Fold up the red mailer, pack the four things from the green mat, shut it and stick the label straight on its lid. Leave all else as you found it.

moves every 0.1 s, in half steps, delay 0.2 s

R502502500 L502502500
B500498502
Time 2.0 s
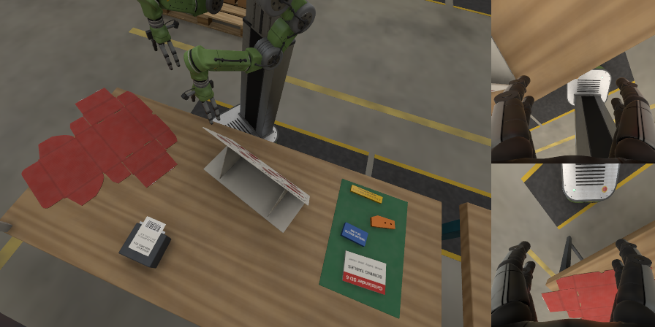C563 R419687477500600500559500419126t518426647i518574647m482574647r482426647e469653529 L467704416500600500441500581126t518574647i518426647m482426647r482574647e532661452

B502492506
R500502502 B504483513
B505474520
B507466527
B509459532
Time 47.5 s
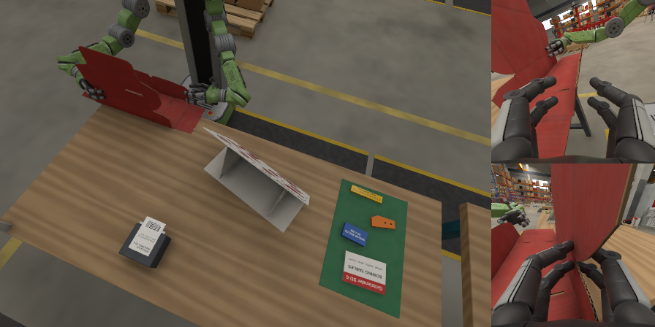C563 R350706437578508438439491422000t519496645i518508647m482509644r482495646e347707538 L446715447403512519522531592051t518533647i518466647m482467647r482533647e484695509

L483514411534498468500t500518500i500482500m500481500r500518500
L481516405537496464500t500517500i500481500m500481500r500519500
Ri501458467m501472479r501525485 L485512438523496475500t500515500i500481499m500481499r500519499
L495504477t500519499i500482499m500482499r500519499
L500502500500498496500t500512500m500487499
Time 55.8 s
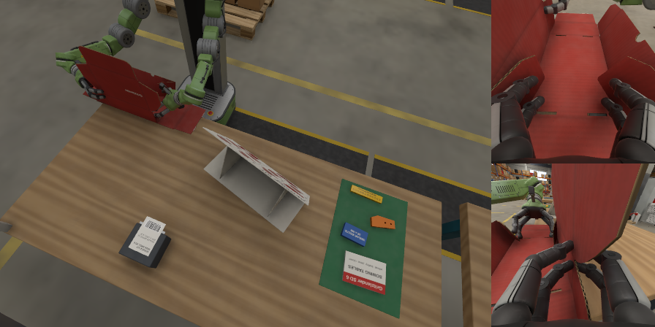C563 R350706437577514438439489422000t519496645i518508646m482508643r482494646e347708538 L409719435424558530536500593109t518563645i518438646m482444647r482556646e466690493

L481502510t500495501i500502501m500503500r500497501
L494502503t500490502i500508502m500509501r500491501
Lt500487501i500515502m500514501r500486501
Lt500489501i500515502m500513501r500487501
Ri501459469m501473481r501528483 Lt500503499i500499499m500493499r500507499
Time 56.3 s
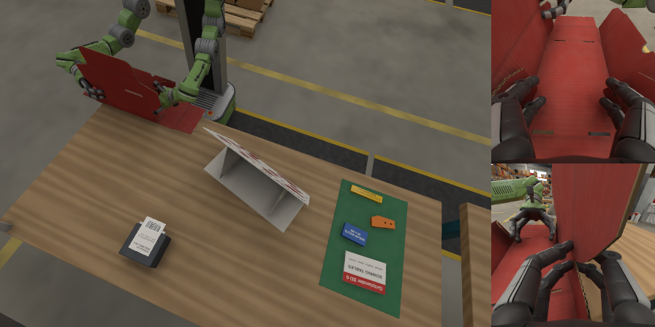C563 R350706437577514438439489422000t519496645i518508646m482508643r482494646e347708538 L403719437424557530536500593096t519555647i518443647m482449647r482551647e463692495

Lt500508499i500492498m500488499r500513499
L502502500t500510499i500488498
Lt500503500i500491498r500510499
Li500493499r500508499
L502502500r500507499
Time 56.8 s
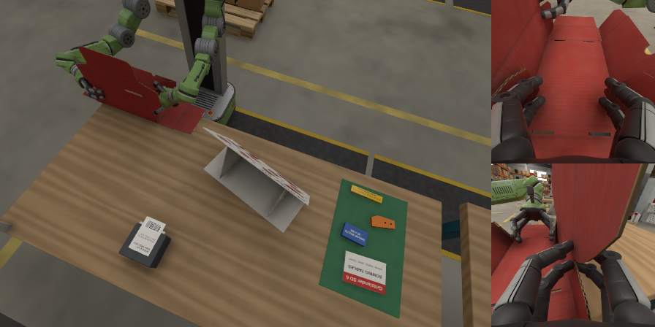C563 R350706437577514438439489422000t519496645i518508646m482508643r482494646e347708538 L403720437424557530536500593096t519557646i518445647m482445647r482553647e463692495

Rt499516492i501459468m501473480r501528482 Lr500507499
Li500499500
Ri501459468m501473480r501528482
Ri501459469m501473481r501528483 Li500500499
Ri501459469m501473481r501528482 Li500501500
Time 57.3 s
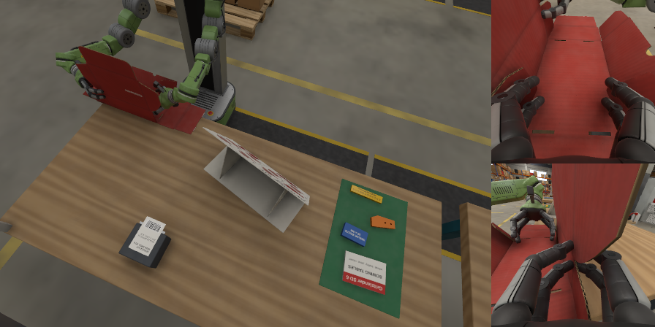C563 R350706437577514438439489422000t519496645i518508646m482508643r482494646e347708538 L403720437424557530536500593099t519556647i518441646m482444647r482557647e463692495

hold
Li500501500
Li500501500r500505498
hold
hold
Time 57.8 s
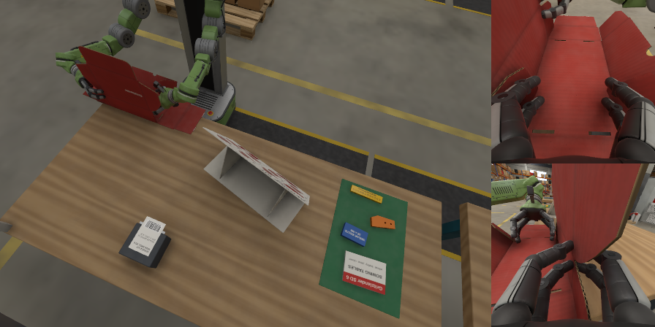C563 R350706437577514438439489422000t519496645i518508646m482508643r482494646e347708538 L403720437424557529536500593098t519556647i518443646m482444647r482557647e464692495

Li500501500r500504499
hold
Ri501459469m501473481r501528482 Li500501501
Ri501459469m501473481r501528482 Lr500503500
Ri501459469m501473481r501528482
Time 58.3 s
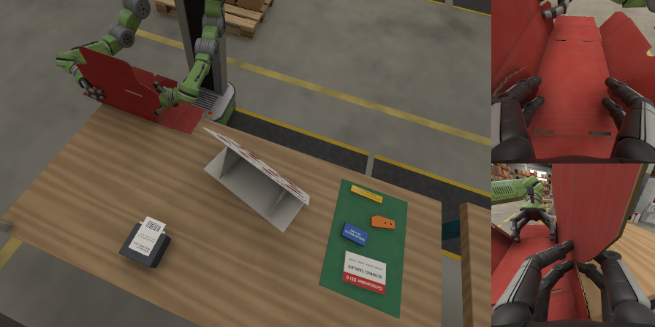C563 R350706437577514438439489422000t519496645i518508646m482508643r482494646e347708538 L403720437424557529536500593096t519556647i518444646m482444647r482557646e464692495

Ri501459469m501473481r501528482 Li500499500
Ri501459469m501473481r501528482
Ri501459469m501473481r501528482 L517500494500502500500
Ri501459469m501473481r501528482 L536498482500504500500t500501500i500497500m500498500r500504500
Ri501459469m501473481r501529482 L551496476502504502500t500507500i500491500m500493500r500510500
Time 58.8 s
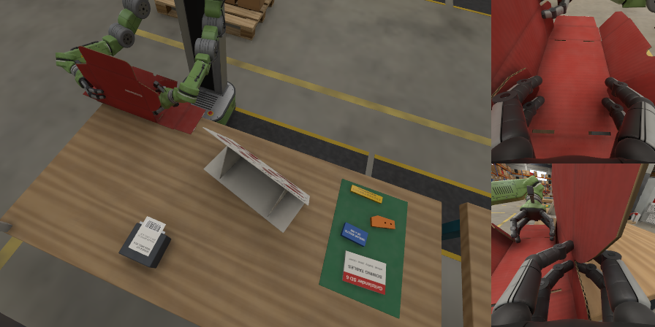C563 R350706437577514438439489422000t519496645i518508646m482508643r482494646e347708538 L403720437424557530536500593096t519556647i518445647m482444647r482557646e464692495

Ri501459469m501473481r501529482 L557496475501502504500t500513500i500483499m500487500r500516499e524482473
Ri501459469m501473481r501529482 L559500477501500504500t500514501i500477497m500484500r500515500e525486477
Ri501459469m501473481r501529482 L557500477501500504500t500514498i500473492m500482497r500515497e525482475
Ri501459469m501473481r501529482 L550502486505498511500t500518493i500472486m500483493r500514494e526488483
Ri501459469m501474481r501529481 L541506497507494521500t500521487i500472480m500483489r500515490e529506497
